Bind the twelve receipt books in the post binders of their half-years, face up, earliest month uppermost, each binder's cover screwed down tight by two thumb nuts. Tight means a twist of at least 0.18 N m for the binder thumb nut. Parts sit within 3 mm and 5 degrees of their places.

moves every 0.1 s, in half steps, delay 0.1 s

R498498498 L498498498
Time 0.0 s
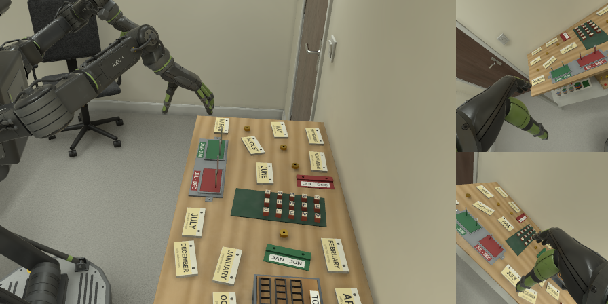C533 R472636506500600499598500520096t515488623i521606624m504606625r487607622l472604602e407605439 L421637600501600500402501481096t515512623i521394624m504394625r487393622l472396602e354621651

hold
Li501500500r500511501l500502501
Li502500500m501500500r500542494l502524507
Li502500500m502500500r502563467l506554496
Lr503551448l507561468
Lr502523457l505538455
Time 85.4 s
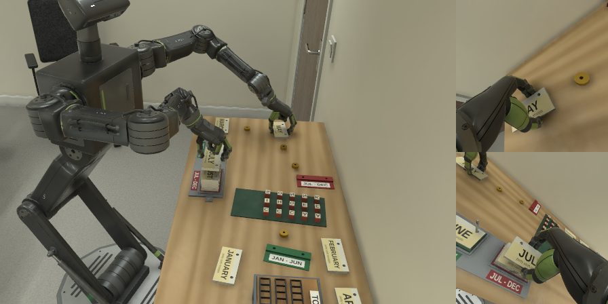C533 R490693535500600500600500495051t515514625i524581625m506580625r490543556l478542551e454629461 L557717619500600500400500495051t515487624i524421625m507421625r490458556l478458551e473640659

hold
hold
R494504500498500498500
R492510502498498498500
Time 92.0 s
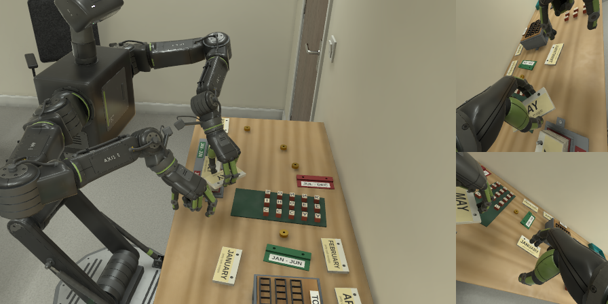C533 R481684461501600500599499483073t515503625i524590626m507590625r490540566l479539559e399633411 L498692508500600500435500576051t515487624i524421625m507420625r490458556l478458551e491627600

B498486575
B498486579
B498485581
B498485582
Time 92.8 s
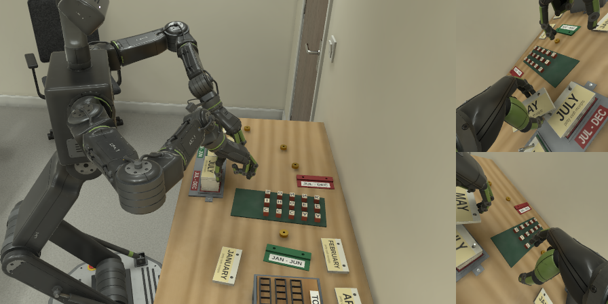C533 R508684498501600500596499530073t515503625i524590626m507590625r490540566l479539559e457633416 L502693548500600500407500538051t515487624i524421625m507420625r490458556l478458551e453627627

B498487569
B498488563
B499490556
B499491548
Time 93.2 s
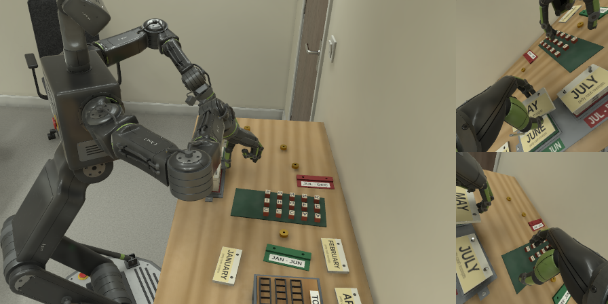C533 R513684517501600500588499548073t515503625i524590626m507590625r490540566l479539559e481633427 L497692565500600500402500519051t515487624i524421625m507420625r490458556l478458551e433627632

B499493539
B499495530
B499497520
B499498510
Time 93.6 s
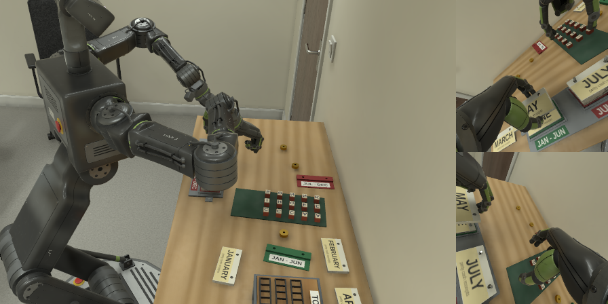C533 R515684528500600500582499557073t515503625i524590626m507590625r490540566l479539559e494633436 L493693574500600500400500508051t515487624i524421625m507420625r490458556l478458551e421627634

hold
hold
hold
hold
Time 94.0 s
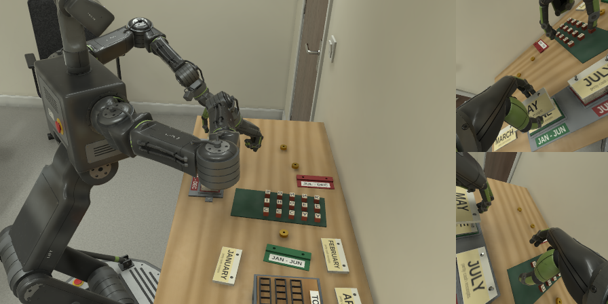C533 R514684529501600501581499558073t515503625i524590626m507590625r490540566l479539559e495633437 L493692574500600500400500507051t515487624i524421625m507420625r490458556l478458551e420627634

hold
L496502506
L495508512502498498500
L493510514502498496500
L493512512502498496500
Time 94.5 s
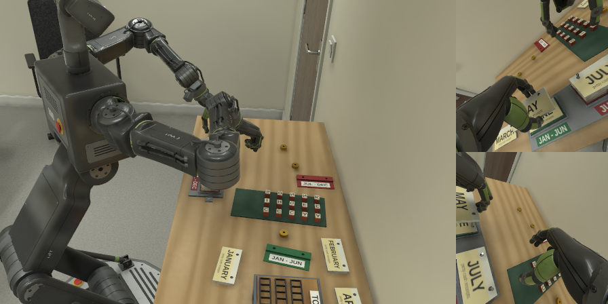C533 R514684529501600501581499558073t515503625i524590626m507590625r490540566l479539559e495633437 L493694576501600501400501506051t515487624i524421625m507420625r490458556l478458551e419628634

L494514508
L496514504
L498508500
L498502500
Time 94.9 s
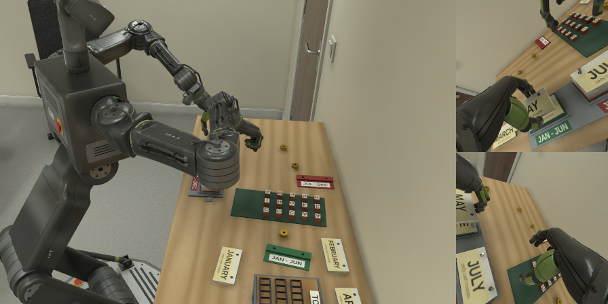C533 R514684529501600501581499558073t515503625i524590626m507590625r490540566l479539559e495633437 L492697577502600502400502505051t515487624i524421625m507420625r490458556l478458551e418630636

hold
hold
L496508500
L496522500
L496536500
